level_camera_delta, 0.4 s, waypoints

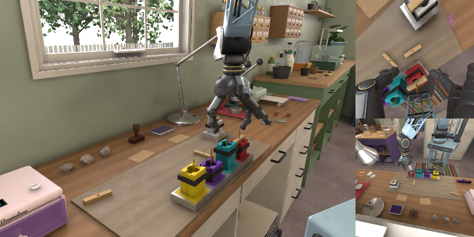R 184 296 819, 3 100 0, 98 -3 21, 77, tips 0 -52 177, 30 124 157, 0 49 178, -30 125 157. Camera 415, 0 32 95, 100 -1 0

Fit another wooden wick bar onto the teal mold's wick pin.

R487548532499437502501t500500499i500500500m500501501r500500500
